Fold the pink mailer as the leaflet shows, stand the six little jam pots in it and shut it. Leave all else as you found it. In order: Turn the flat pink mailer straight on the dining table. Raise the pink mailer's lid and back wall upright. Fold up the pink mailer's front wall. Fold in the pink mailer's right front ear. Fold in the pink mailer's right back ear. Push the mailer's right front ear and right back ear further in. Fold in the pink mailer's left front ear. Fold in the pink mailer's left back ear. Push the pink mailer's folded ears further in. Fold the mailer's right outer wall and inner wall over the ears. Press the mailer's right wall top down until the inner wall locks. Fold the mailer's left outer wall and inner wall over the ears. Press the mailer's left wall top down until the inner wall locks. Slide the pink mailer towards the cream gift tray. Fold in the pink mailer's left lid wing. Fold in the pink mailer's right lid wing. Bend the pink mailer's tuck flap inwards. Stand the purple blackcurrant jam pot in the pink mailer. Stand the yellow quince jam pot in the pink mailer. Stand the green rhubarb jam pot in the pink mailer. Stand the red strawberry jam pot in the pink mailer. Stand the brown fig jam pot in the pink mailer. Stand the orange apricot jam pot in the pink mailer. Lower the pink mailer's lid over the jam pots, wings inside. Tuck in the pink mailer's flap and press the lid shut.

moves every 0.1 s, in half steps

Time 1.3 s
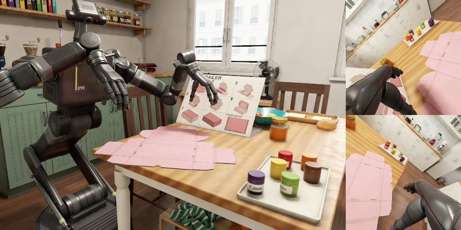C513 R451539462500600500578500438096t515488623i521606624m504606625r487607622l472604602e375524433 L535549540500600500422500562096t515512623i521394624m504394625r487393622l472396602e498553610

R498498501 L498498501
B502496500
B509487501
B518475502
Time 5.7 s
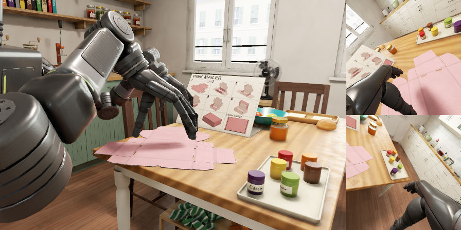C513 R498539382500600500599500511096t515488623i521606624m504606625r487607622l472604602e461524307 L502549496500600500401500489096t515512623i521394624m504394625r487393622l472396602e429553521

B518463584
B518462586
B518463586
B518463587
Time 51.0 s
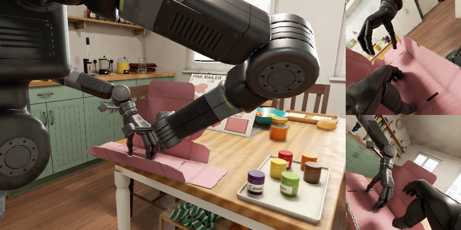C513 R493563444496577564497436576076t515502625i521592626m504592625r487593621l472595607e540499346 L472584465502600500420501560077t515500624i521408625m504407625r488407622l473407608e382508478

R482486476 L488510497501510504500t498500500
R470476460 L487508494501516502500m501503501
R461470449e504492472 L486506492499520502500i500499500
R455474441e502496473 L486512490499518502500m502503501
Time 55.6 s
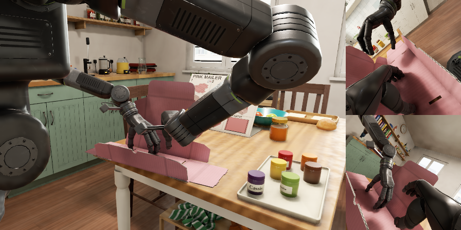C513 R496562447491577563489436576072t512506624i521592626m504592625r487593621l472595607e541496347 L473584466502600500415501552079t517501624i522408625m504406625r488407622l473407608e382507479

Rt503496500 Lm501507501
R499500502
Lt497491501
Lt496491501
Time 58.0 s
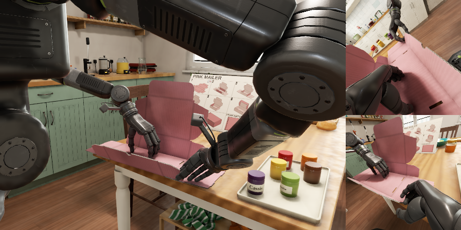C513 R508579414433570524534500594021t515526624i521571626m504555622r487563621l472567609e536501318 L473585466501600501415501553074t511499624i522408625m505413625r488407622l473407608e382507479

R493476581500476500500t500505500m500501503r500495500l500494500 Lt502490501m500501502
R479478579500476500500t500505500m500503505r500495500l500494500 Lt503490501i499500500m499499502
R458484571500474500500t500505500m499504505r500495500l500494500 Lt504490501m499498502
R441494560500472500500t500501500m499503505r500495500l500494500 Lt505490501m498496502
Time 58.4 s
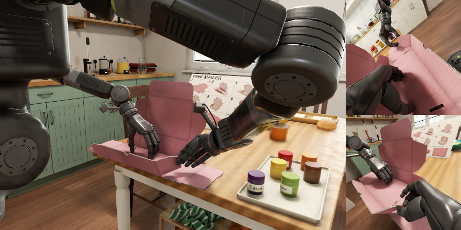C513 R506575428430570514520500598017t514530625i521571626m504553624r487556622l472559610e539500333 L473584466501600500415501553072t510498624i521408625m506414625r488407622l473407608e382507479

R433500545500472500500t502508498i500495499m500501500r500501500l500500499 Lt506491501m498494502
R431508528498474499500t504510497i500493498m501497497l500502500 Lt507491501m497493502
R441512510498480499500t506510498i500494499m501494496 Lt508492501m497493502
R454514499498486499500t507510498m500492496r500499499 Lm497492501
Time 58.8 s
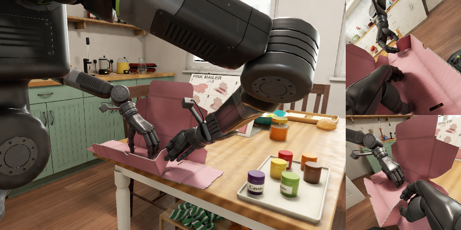C513 R496574435429571503503499600016t507534623i521565624m505564628r487557622l472559609e539501344 L472584466501600501416501554072t511497624i521408625m505413625r488407622l473407608e382507479

R469510493t509510498i500498500m499489496 Lt509493501m497491501
R478500489498500501500t509511498i500498499m499487495r500499500 Lt509493501m496490501
R491480487499506502500 Lt509493501m497491501
R507456483499510502500t510512497i500498499m500486494 Lt509493501m497492502
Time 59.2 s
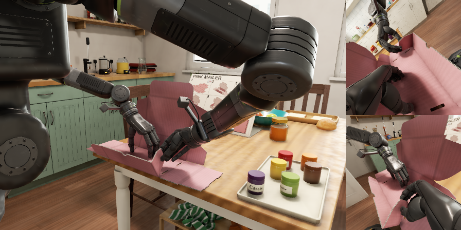C513 R493573433429570500501500600013t505535623i521562624m504564628r487556621l472559610e539500344 L473584466501600501416500554074t513497624i521408625m504409625r488407622l473407608e382507479

R527444485500518500500t511515496i500497500m501487495r500498499l500499500 Lt509494501m497492502
R550444494500524500500t510516496m501489496
R575462501500532500500i500498500 Lt509495500m498492501
R599482510500536500500t502506498i500497499m500495499l501498500 Lt509496500
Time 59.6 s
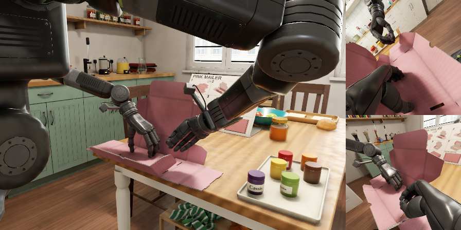C513 R501563432430570510515500599000t516548620i521560624m505553624r487554620l472558610e542492336 L472584467502600501416501554073t514496625i521408625m503408626r488407622l473407608e382507479

R615496521500540500500t501506497i500496498m500495498 Lt509497500
R616510532500538500500t499492505i500501502m500498501r500497501l500495500 Lt508498501m499492501
R608524544500532500500t499492505e492530519
R595540559500522500500t499495504i500500502r500497501e485546544 Lt508499501
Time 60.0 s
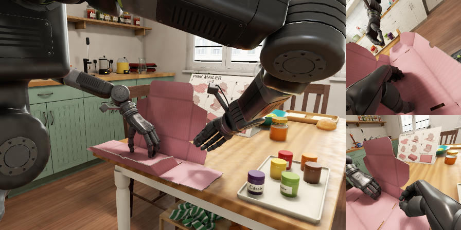C513 R523565438434570527538500592000t516543623i521561625m504550625r487552621l472554610e542494335 L473584467501600501415501553073t516496625i521408625m503408626r488407622l473407608e382507479

R588548570500516500500t499500501i500495500e480554567 Lt507499500m499492500
R582552574500514500500i500494500e474556582 Lt507499500m500491500
R561552570499514498500i500494500e470550581 Lt507500500
R523548563499512498500i500494500 Lt506500500
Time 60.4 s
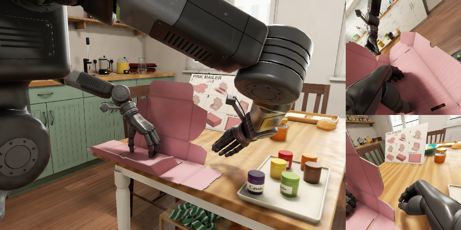C513 R539574451437570533547501588000t515543625i521555626m504550626r487551622l472553610e537504349 L473584467501600501415500553075t517497625i521408625m504407625r488407622l473407608e382507479

R480536546501510498500t501510496i500494497m500497498
R448522522501508498500t502520492i499490495m500495497 Lt505501500m500493501
R433504493501510498500t504531484i499484492m500492495
R436486469501514498500t505534480i498480491m501491495 Lt504501500
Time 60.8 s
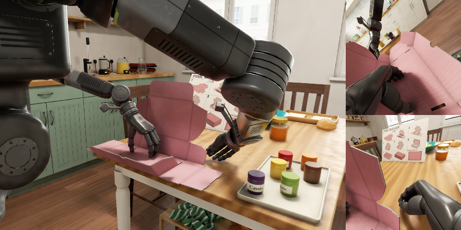C513 R532580457439570537552500585000t516548623i524554625m504549624r487551622l472553610e535507353 L473584467501600501415501553075t517497624i521408625m504407625r488407622l473407608e382507479

R439476459500518500500i496481491 Lt504502500m499494501
R435474464500520500500t504519488i495488494
R428480483499522502500t504518488i497487493e514472487 Lt503502500
R422488502499522502500
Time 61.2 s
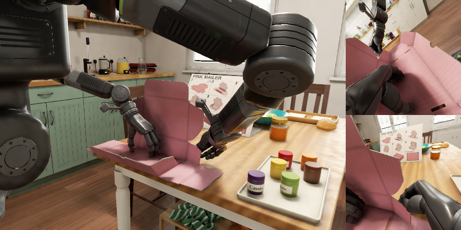C513 R521575451445570546564499577000t515559618i522548623m505544621r487551622l472553610e540499346 L473584466501600501415501553075t516498624i521408625m503407625r488407622l473407608e382507479

R425496520498522501500m500495499r500496500l500496500e489520518 Lt503502500m500493501
R429500537500522500500e482528539
R434506547499516502500e478532548
R443508546499510502500e480528546 Lt501498501
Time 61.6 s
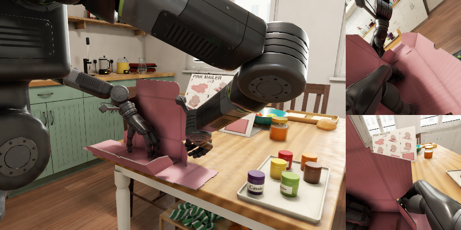C513 R512575455454571554576500565000t516559618i523547622m505544622r487547622l472549610e538502350 L472585466502600500415502553079t519504624i520411625m504410625r488407622l473407608e381507479

R458506536499504502500e485520535 Lt499495501i501496500m500490501
R470502525i497489495 Lt498493501i501496500
R478486517501494502500 Lt497491502i501495500
R489462509501490502500 Lt496490501m500489501
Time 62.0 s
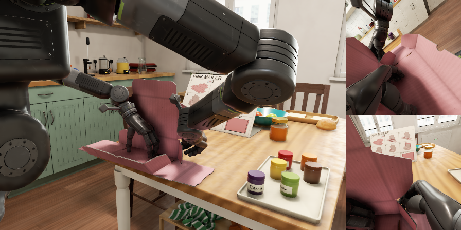C513 R510575458456571555578500563000t515559618i521547622m505542621r487547622l472549610e537504353 L472585466502600500415502552082t519505624i521407626m504410625r488407622l473407608e381507479

R501442504501486502500 Lt496488501
R506432500502486501500i498488494 Lt495487501i500501500m500488502
R508444500502490501500 Lt495488501i499502500
R501458504 Lt497491500i499503500m499488502
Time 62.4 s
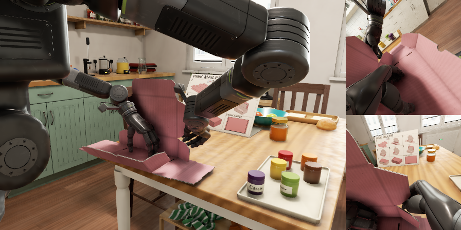C513 R512566457452571552574500568000t515559618i523548623m505543621r487547622l472549610e541496351 L472584466503600500415503553076t515498625i522406625m505409625r488407622l473407608e381507479

Li499503500m498488502
hold
R493486510 Lt498494500m498487502
R495486509 Li500503500
R500490506i496488494 Lt499495500m498486502
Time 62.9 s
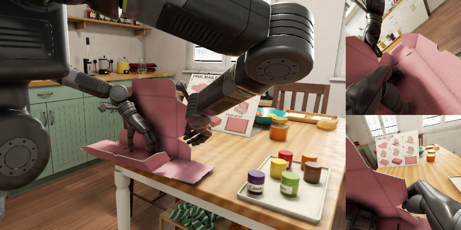C513 R512565457451571552573501568000t515559618i523548623m505543622r487547622l472549610e541495350 L472584466504600500415503553074t514497624i521407625m505409625r488407622l473407608e380507479

R508496502500496500500
R513502498 Lt499496501
R516502496 Li500499500m498486501
R518502495e502496494 Lt499497501i500498500
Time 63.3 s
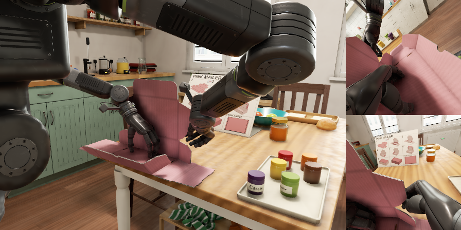C513 R514566456450570551572501569000t516560618i524548623m505543622r487547622l472549610e541495349 L473584466502600500415502553075t514497625i521409625m504404626r488407622l473407608e381507479

R524504490e503494490
R532502484t502515491i496490495m499496498e504494480 Lt500498500m499493500
R538498478t503516490i496489495m499498498r500502500l500501500e505490474 Lt500499500m499494500
R540494476t503514491i496491495m500498498r500504500l500504500e506486473 Lm499495500
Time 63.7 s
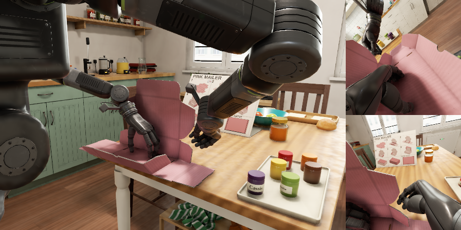C513 R520566453450571551572501569000t515565615i524544622m504542621r487547622l472549610e542494346 L472584466502600500415501553076t514496625i521408625m503403626r488407622l473407608e382507479

R536494477t502498501i496500500m501503501e505488474 Lt500499500m499496500
R523498486t503503498i496497498m500501500e503494484 Lt501500500m499497500
Rt503509494i496491495m500498499e502498494 Lm500498501
Ri497488494 Lm500498501
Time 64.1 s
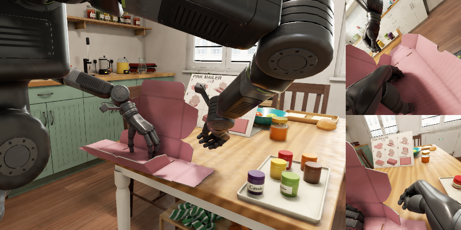C513 R525565449450570551572501569000t514567614i522545622m504541620r487551622l472553610e543492342 L473584466501600500415501553077t514498624i521408625m503404625r488407622l473407608e382507479

Ri498490495 Lt501500500m500499501
R499498502t504505496i497494497m501500500 Lm500499501
Rt505504497 Lm500500501
Rt506507495i500490495m500500501
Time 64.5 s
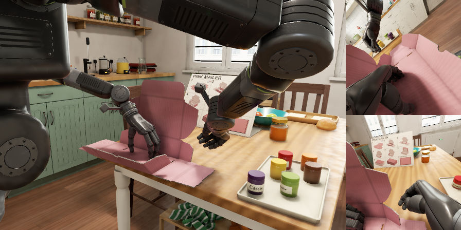C513 R525565449450570551572501569000t513568612i520545622m505541620r487551622l472553610e543492342 L473584466502600500415501553078t515498624i521408625m504404625r488407622l473407608e382507479

R505512506500494500500m500500501 Lm500501501
R514532510501482498500
R514550517501476498500 Lt501499501m500502501
R502558521501474498500 Lm500503501
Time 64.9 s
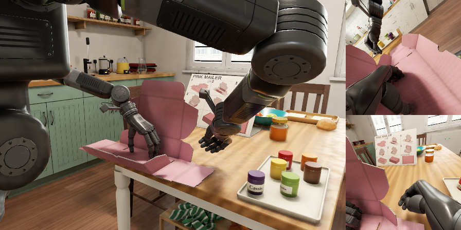C513 R527571451446571546565500576000t513568612i520544621m505541620r487551622l472553610e541495345 L473584466502600500415501553078t515499624i521408625m504405625r488407622l473407608e382507479

R478546517
R458524502500496500500 Lm500503501
R443504488500508500500
R440490476500512500500 Lm500503501
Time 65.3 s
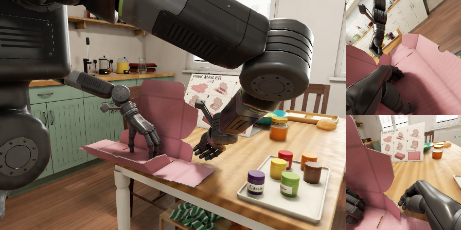C513 R520577452444571543561500579000t513568612i520544621m505541620r487551622l472553610e539501346 L473584466501600500415501553078t515499625i521408625m504406625r488407622l473407608e382507479

R438486476500516500500e500506473 Lm500504501
R437484486500516500500t506508496m500499500r500496500l501496500
R437488496500516500500
R440490507500514500500 Lm500505501
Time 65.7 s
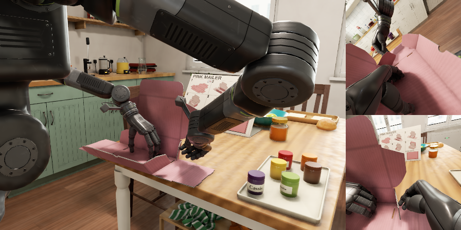C513 R509574448449571549569500572000t512568613i520545622m504541621r487548622l472550610e538503343 L473584466501600500415501553078t515500625i521408625m504406625r488407622l473407608e382507479

R454492509500512500500t505497502i500497498m500503501r500503500l500502499 Lt501497500
R475496507t505496502l500504500
Rt505500500i500494497m500502501 Lm500506501
Rt506507495i499490495m501500500 Lt501497500
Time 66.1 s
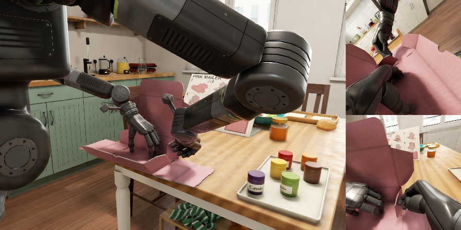C513 R503573449452571552573500568000t513568613i521545621m504541620r487551622l473553609e537506344 L473584466502600500415501553078t515500624i521408625m504406625r488407622l473407608e382507479

R498500501
R494500505 Lt501496500m500507501
R481502515500506500500
R468506530500514500500
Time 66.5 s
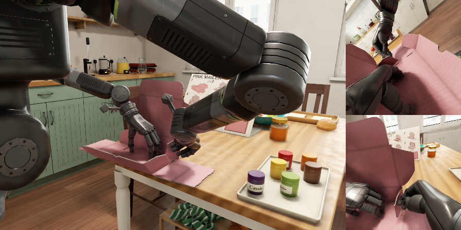C513 R502573450452571552574500568000t515569612i521544621m505541620r487551622l473553610e537506345 L473584466502600500415501553078t515500624i521408625m504406625r488407622l473407608e382507479

R465508542500518500500
R472508546500516500500e477526550 Lt501495501m501508501
R483506537500512500500
R492502527500508500500 Lm501509501
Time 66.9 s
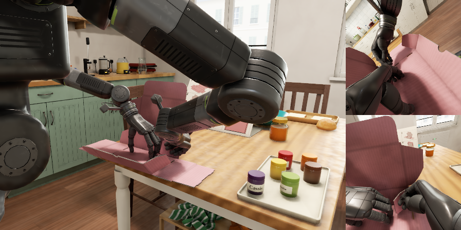C513 R497575458458570557580500560000t515569612i521544621m505541620r487551622l473553610e532512353 L473584466502600500415501553078t515500624i521408625m504406625r488407622l473407608e382507479

R499496512 Lt501495501
R503484505500500500500
R512464495501494498500 Lt501494501m500509501
R519448487501490498500 Lm500510500
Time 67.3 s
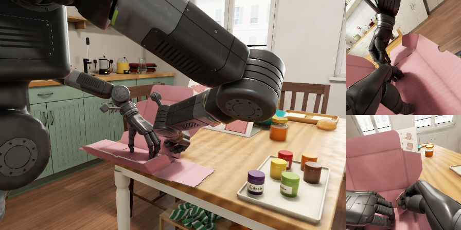C513 R497572459458570557581500559000t515569612i521544621m505541620r487551622l473553610e533510354 L473584466502600500415501553078t515500624i521408625m504406625r488407622l473407608e382507479

R522442475498484499500
R523448465498478501500e538434461
R525464451500470500500e535434452
R528480441500464500500e529440444 Lt501494501
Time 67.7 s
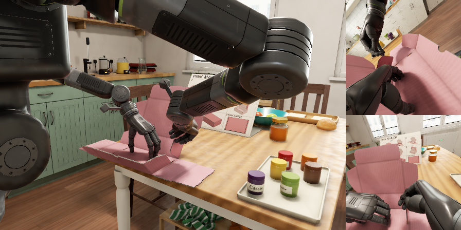C513 R502562453451571551572499570000t515569612i521544621m505541620r487551622l473553610e540499347 L473584466501600500415501553076t515499624i521408625m504409625r488407622l473407608e382507479

R528490433500460500500e523442442
R527492435500460500500
R523492442500464500500 Lt501493500m500506501
R518494453499470502500
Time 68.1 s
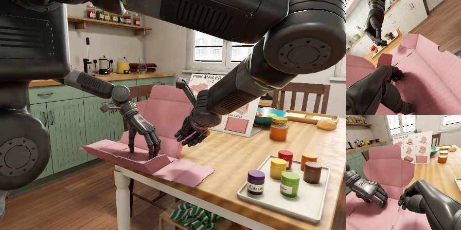C513 R506561439440571537552499585000t515569612i521544621m505541620r487551622l473553610e544489337 L473584466501600501415501553076t515499625i521408625m504409625r488407622l473407608e382507479

R510496472499480502500
hold
R500500500 Lt502493501m501506501
Lm501505501
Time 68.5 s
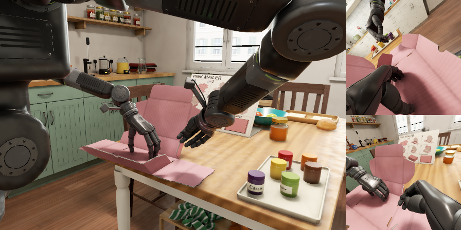C513 R508561435436570532544500590000t515569612i521544621m505541620r487551622l473553610e544485335 L473584466502600500415501553076t515499624i521408625m504409625r488407622l473407608e382507479

hold
hold
R491510481498496499500t503505496 Lm500505501
R484522456499492498500t502496502i499497498m500505502r500503500l499503500
R476536426500488500500t501477509i500508502m499513504r500508500l500505500
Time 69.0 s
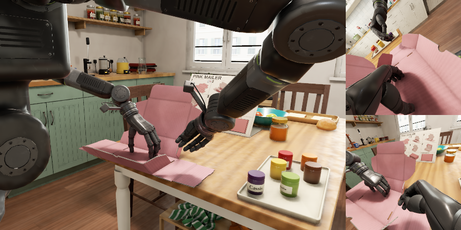C513 R506563430436571529541500591000t515568612i521544621m505541619r487553622l472555610e544486333 L473584466502600500415501553076t515499624i521408625m504408625r488407622l473407608e382507479

R471540414500488500500t501471511i500515503m499519505r500511500l499510500
R474536424500488500500t500464513i500516504m499518506l500509500 Lm500504501
R480526442500490500500i500518505
R490514470
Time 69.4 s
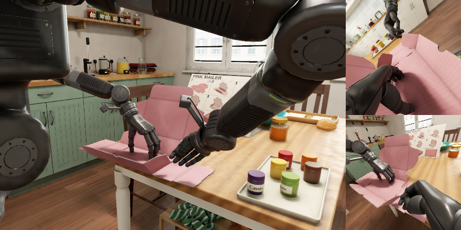C513 R501570416434571525535500594000t514567610i521545620m505540616r487562622l472564610e541490322 L473584466502600501415501553076t515499624i521408625m504408625r488407622l473407608e382507479

R495506490t499464514
hold
hold
hold
Rt500467514 Lm500503501
hold
Rt499464514
hold
hold
Rt500467514
hold
hold
Lm500502501
Lt501493501
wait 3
Lt501494500
hold
hold
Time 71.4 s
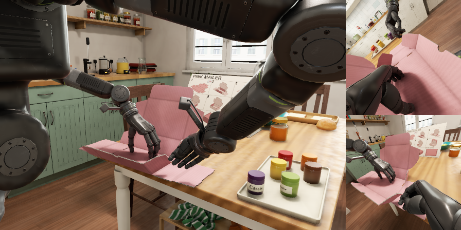C513 R501570415434571525534500594000t514567610i521545620m505540616r487562622l472565610e541491321 L473584466501600501415501553076t515498624i521408625m504408625r488407622l473407608e382507479

hold
hold
Lt502495501
hold
hold
Lm500502501
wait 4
Rt500469514i501515506m499520510r500498500l500498500
Rt500467514i501517506m499518509r500501500l500500499
Rt499462513i502522505m498524509r500506500l500506500
Rt498455514i501526505m498529509r501509499l500511500 Lm500501501
Rt497449514i502532506m499535510r500515500l500515500
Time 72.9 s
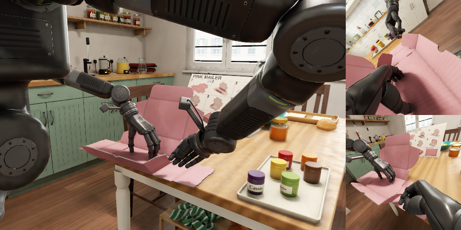C513 R501570415434571525534500594000t515567609i521546619m505540613r488569621l472572609e541491321 L473584466501600501415501553076t515498624i521408625m504408625r488407622l473407608e382507479

Rt497447515i501533507m497540512r500518500l500515500 Lt502496500
Rt499447516i500541507m497545513r500514501l500516499
Rt497447516i501540506m498542512r500511500
Rt498447516m497543512l501505499
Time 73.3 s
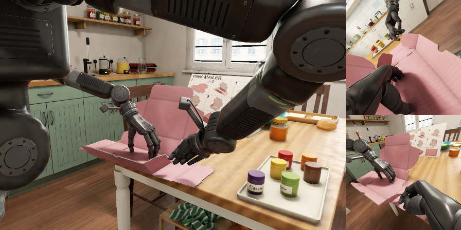C513 R501570415434571525534500594000t515567609i521549621m505541612r487588622l472591609e541491321 L473584466502600500415501553076t515499624i521408625m504408625r488407622l473407608e382507479

Ri502537505m499541512
Ri501534505m497542513 Lt502496501
Ri500537505m498541513
Rt497447516m498539512
Rm498541513
Lm500501502
Rm498544514
Rm498539513
Rm497546514
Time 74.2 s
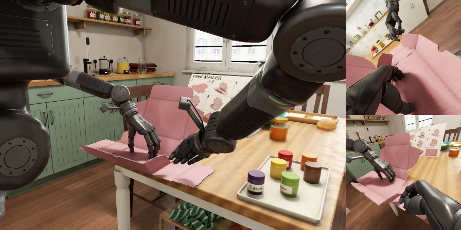C513 R501570415434571525534500594000t515567608i522550620m505542611r487589622l473591608e541491321 L473584466502600500415501553076t515499624i521408625m504408625r488407622l473407608e382507479

Rm498541512 Lm500500501
Rt498447517m498541514
Rm498544514
Rm498542514
Rm498542512
Rm499541512
Rm498539512
Rm499546514 Lt502497500
Rm498542514
Rm498541512
Rm498538512
Rm497544514 Lt501497501m499500500
Rm499546515
Rm498540514
Rm498541512 Lm500499501
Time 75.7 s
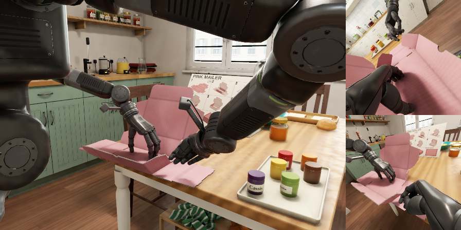C513 R501570415434571525534500594000t515567608i522550620m505543612r487589622l473591608e541491321 L473584466501600501415500553076t515499624i521408625m503408625r488407622l473407608e382507479

Rt497447516m498540513
Rm497543513
Rm498544514 Lt502497500
Rm498540512
Rt498447517m497545514
Rm498541514 Lt502497501
hold
Rm499545513 Lm500499502
Rm499541513
Rm498541512 Lt503497500
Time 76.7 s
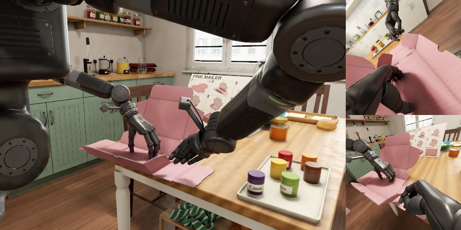C513 R501570415434571525534500594000t515567608i522550620m505543611r487589622l473591608e541491321 L473584466501600501415501553076t515498625i521408625m504408625r488407622l473407608e382507479

Rm498538512
Rt497447516m498543513 Lt502498500m500499501
Rm499545514
Rm497545514
hold
Rm498540513
Rt498447517m497545514
Rm498541514
hold
Rm499544513
Rt497447516m498540513
Rm497545513
Rt498447516m499541513 Lt502497501
Rm498541512
Rm498538512
Rt497447516m497543513
Rm498545514
Rm498540514
Rm498540512
Rm497544514
Rm498540514 Lt502498500m500498501
Rm498544514
hold
Rm497540513
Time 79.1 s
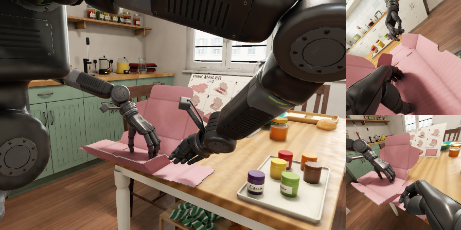C513 R501570415434571525534500594000t515567608i522550620m505543611r487589622l473591608e541491321 L473584466501600501415501553076t515498624i521408625m504408625r488407622l473407608e382507479

Rm498540512 Lt502499500
Rm497544513
Rm498540514
Rt498448515m498533510
Rt502474501i499511499m502512501
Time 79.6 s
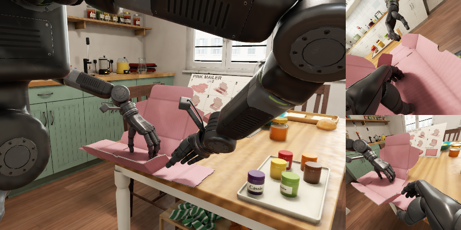C513 R501570415434571525534500594050t513518624i522585626m502582625r487589622l473591608e541491321 L473584466502600500415501553076t515498624i521408625m504408625r488407622l473407608e382507479

Lt502499501
hold
Rt501497500i500501500m500501500
Rt501502500i500498500l500499500
